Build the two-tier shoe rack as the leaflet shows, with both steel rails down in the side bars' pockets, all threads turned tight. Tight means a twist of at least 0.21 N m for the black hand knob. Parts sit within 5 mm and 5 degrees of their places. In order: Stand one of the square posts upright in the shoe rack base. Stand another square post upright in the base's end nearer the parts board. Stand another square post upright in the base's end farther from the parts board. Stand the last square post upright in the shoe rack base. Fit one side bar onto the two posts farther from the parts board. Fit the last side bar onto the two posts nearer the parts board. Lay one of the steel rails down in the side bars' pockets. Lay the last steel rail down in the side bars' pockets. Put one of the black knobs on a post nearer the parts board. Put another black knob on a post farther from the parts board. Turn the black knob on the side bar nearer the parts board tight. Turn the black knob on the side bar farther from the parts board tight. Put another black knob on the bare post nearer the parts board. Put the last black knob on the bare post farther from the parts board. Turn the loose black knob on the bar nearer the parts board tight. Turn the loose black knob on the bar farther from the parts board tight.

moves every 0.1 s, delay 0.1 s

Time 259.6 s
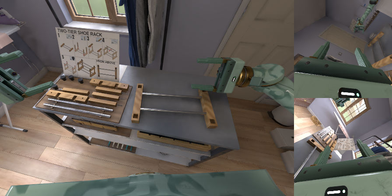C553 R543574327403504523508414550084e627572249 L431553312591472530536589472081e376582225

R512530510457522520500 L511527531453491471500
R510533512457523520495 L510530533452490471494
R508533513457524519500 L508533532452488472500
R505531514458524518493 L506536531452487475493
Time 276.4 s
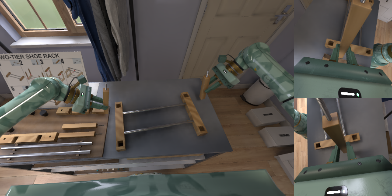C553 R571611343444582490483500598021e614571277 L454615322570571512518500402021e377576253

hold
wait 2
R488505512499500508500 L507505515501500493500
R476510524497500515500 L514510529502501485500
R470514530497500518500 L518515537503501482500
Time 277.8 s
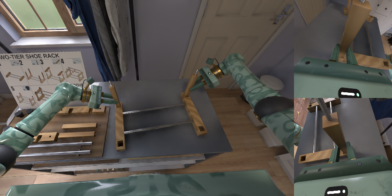C553 R559623355424564486482500598021e595575292 L462627337586549514516499401021e393590261

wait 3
L499499500
hold
hold
R500504500499500500500 L499504500
R500509500 L499509500
R499513500 L499513500
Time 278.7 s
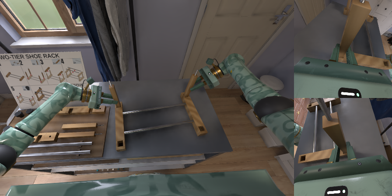C553 R559624355424564486482501598021e593575293 L462628338586549514516499401021e394590261

R499512500500501500517 L499512500500500500517
R500507500 L499508500
R500503499
R500500499
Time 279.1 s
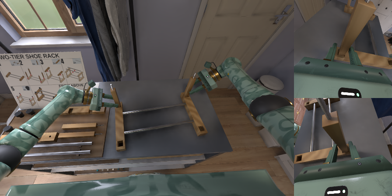C553 R559628355424564487483501599038e592575293 L462632337586549514516499401038e396591261

R502498500 L499499499
R513487502 L493495499
R525476504500501499500 L486491498
R529467505498505493500 L481488496
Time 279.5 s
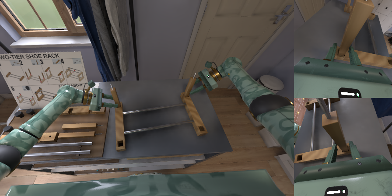C553 R562625356424564487483501599038e594573293 L460631337586549514516499401038e394590260

R524463505496511486500 L479487495501500501500
R516460504494519479500 L477487495501500503500
R509460503493526475500 L475489495501500505500
R505460502493530474500 L470492495502499510500
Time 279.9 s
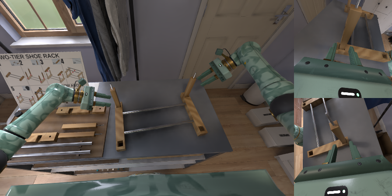C553 R571609358439579496505509600038e607567287 L451626336585551515517501401038e387586257

R504459502495532475500 L466495495503498515500
R502460502498532478500 L464497495503498518500
R499462501500533482500 L464498495503498520500
R491468498501534487500 L464498494504498521500
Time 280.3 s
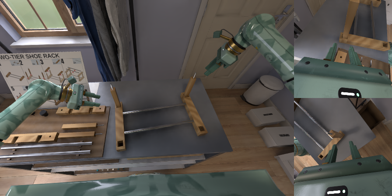C553 R572593359472595512551504586038e613556287 L436624334571568519518509402038e378578253

R483472495501535492500 L464498494504498521500
R471478490499535498500 L462497494503498521500
R461485487498535504500 L462497495503498521500
R450493483496536509500 L462497495503498521500
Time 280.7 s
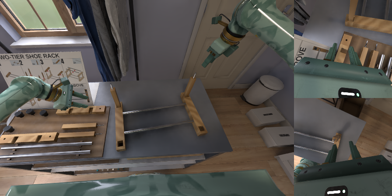C553 R564582357490597521586497551038e612548291 L421623332547585525517519403038e372569249

R442498480495537514500 L462496494504498521497
R437504479495539517500 L462495494504498521500
R438513479494540519497 L462496494503498521500
R448531483491541520500e486522505 L462496494503498521500
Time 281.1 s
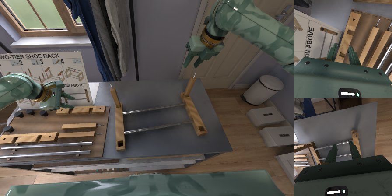C553 R540583349484596522599517499037e605547296 L405622330519593531512529405035e368563245

R461548487488541522500 L462495495503498521500
R477560492486537521500 L466495495503498519500
R490564496486532519500 L470495495503498517500
R497559498486527516500 L475496495502499514500
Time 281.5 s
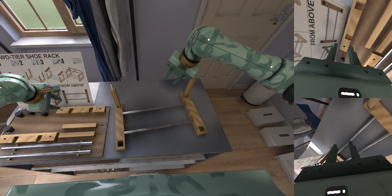C553 R525603344469593519575536444035e603562293 L390620328492593536505536407035e366558241

R500546498487521513497 L482496497501499511500
R501526499492512507500 L490498498
hold
hold
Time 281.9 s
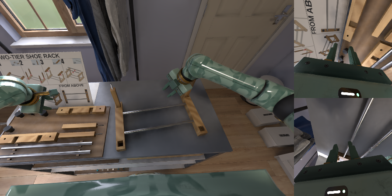C553 R525619343460590514552536422032e603569290 L383619327479591537501538408035e365557240

L500499500
hold
hold
hold
hold
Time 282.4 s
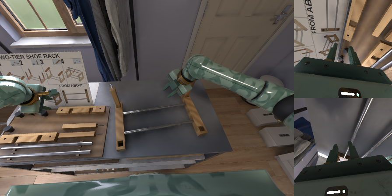C553 R525619343460590514552536423032e603569290 L383619327480591537502538408035e365557241

hold
L501500499
hold
L500500499
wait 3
B498503500
B495509500
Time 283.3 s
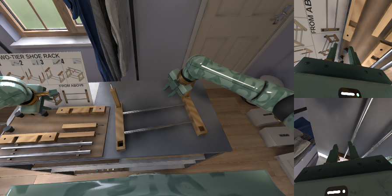C553 R525619343460590514552536423032e603569289 L383619327480591537502538408035e365557240

B491516500
B488523499
R498499499 B485528499
B483533499
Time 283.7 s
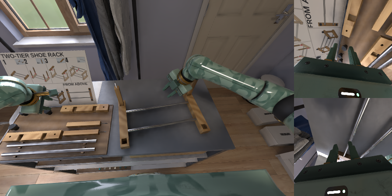C553 R525619344460590514552536423032e601569289 L383619327479591537502538408035e363557240

B480537499
B479540499
B478541499
B477542499
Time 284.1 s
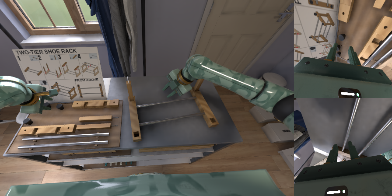C553 R525619344460590514552536423032e601569288 L383619327479591537502538408035e363557239

B478540499
B479539499
B480537499
B482533499
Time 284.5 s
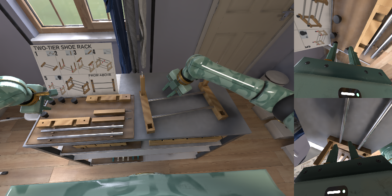C553 R525619344460590514552536423032e601569289 L383619327480591537502538408035e363557240

B485528499
B488522500
B491516500
B495510500
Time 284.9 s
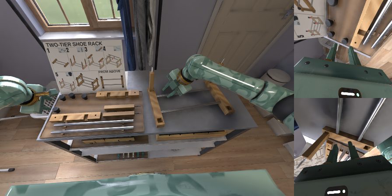C553 R525619344460590515552536423032e602569289 L383619327480591537502538408035e365557240

hold
hold
hold
hold
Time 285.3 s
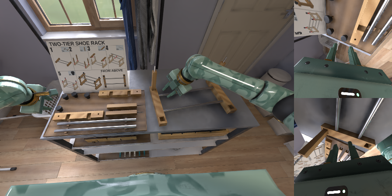C553 R525619344460590514552536423032e603569290 L383619327480591537502538408035e365557240

hold
hold
hold
R479504498496504503500
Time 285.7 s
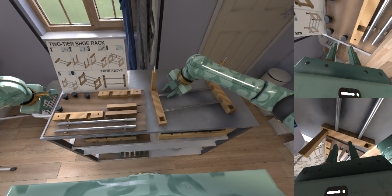C553 R525619344460590514552536423032e603569290 L383619327480591537502538408035e365557241

R455508496491509507500
R438511495488513509500
R432511495487514510500
R430512494486514510500
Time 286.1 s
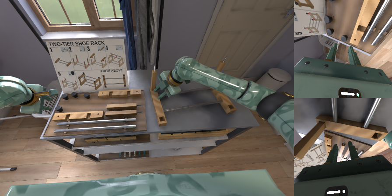C553 R506623342453588509538529412032e588575295 L383619327480591537502538408035e365557241

R429512494485514511500
R429512494484514510500
R432511495485513509500
R441509495487511508500
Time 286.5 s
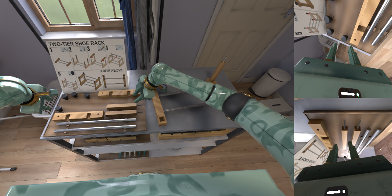C553 R476628340442581500516512402032e564580298 L383619327479591537502538408035e365557241

R455507496490509506500
R475504498494506503500
R490501499
hold
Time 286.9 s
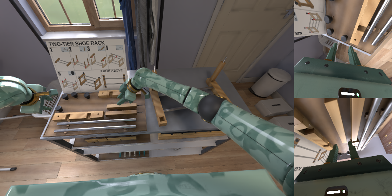C553 R461631339437577496505500400032e553580297 L383619327480591537502538408035e365557241

R500500500500500501500
hold
hold
hold
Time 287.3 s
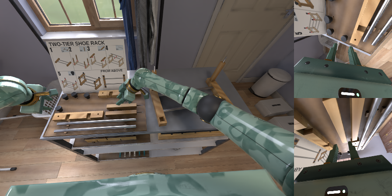C553 R460631339436577496505500400032e553581297 L383619327480591537502538408035e365557241

hold
hold
R501511499
R501522498500499500500
R500524498
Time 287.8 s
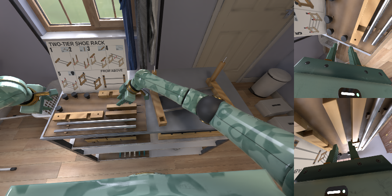C553 R461635339436577496506499400032e551582296 L383619327480591537502538408035e365557241

R500519499
R500517500
R500514500
R501509500
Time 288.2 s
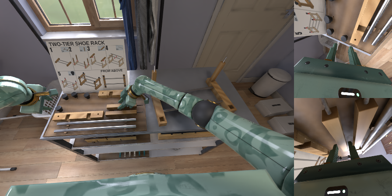C553 R460643339436577496506499400032e548584294 L383619327480591537502538408035e365557241

hold
hold
R500500500500500500468
hold
hold
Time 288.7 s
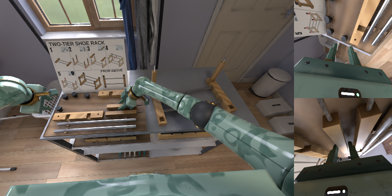C553 R461644339436577496506500400021e547584294 L383619327480591537502538408035e365557241

R500499499
hold
hold
hold
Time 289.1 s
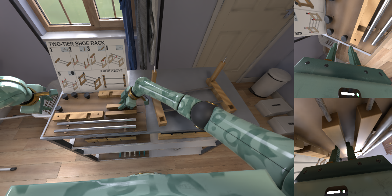C553 R460644339436577496506500400021e548584293 L383619327480591537502538408035e365557241

hold
R502481500501499500500 L517503500497499502500
R508465500504496500500 L536506500494498504500
R529463499513483500500 L554509500492498505500
R551472498523470500500 L563510500491497506500
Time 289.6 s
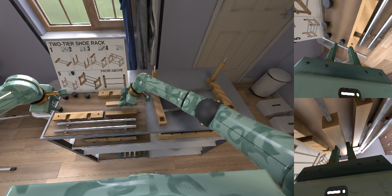C553 R465633339437577496516508402021e557583296 L396622327475592530502532405035e371566249

R565480497529462500500 L567510500490497507500
R570485496532458500500 L568510501490498508500
R571487496532456499500 L567511501490498508500
R569487496531456499500 L567510500490497508500
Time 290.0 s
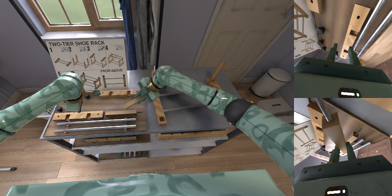C553 R492626337439579495563545437021e581581293 L423626327464592516502518402035e389578269

R570487496531456500500 L568510500490497507500e555492556
R569487496530457500500 L567509501490497507500e555475557
R569487497529457500500 L562508500491497507500e559473549
R566488497528457500500 L554507499492498506500e558479535
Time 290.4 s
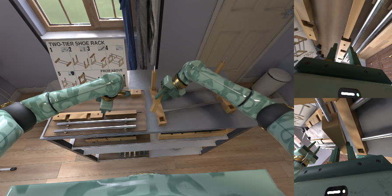C553 R521621336442582494581558507021e601577285 L451630327453588502505505400035e413572291

R565488497527458500500 L536505499495499503500e541488520
R564488496527458500500 L519502499497499501500
R563487496526458500500 L506501499
R563488496526458500500
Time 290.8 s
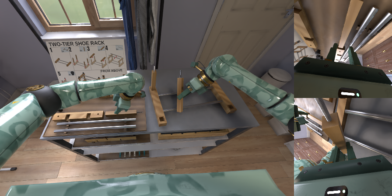C553 R547616334446584493556543571021e614572277 L461631327450586497506500400035e425569297

R564488497525458501500
R564488497524458501500
R559489497522461501500 L500499500
R551490497520466500500
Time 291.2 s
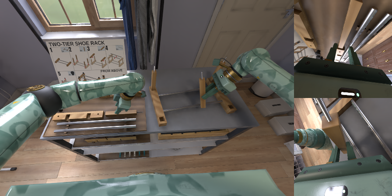C553 R573611333449586491504512599021e622567269 L461631327450587497506500400035e424569297

R534493498513477500500
R517496499506488500500
R506498499
R502499500501499500500
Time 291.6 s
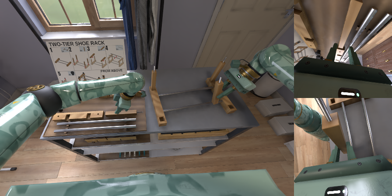C553 R582610333451586491482500598021e624565267 L461631327450587497506500400035e425569297

hold
hold
hold
L500512500500501500500
L501522500500502501500
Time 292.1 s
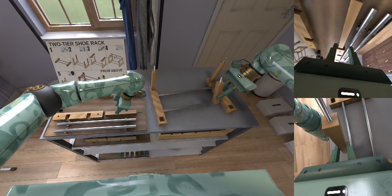C553 R582610333451586491482500598021e624565267 L461631327450587497506500400035e425570296

L501524499
L501519500500501500500
L500516500
L500514499
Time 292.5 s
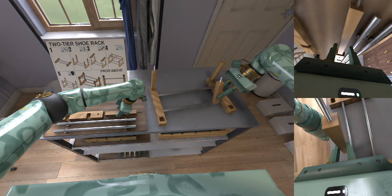C553 R582610333451586491482500598021e624565267 L462641327449586497504499400035e428576293

L500509499
hold
L500500500
hold
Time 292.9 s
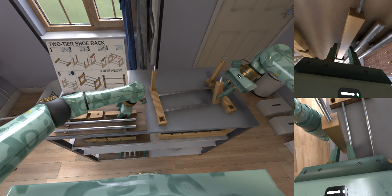C553 R582610333451586491482500598021e624565267 L462644327450586498504500400035e429577293

L500500500500500500465
hold
hold
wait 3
L501481498500500499500
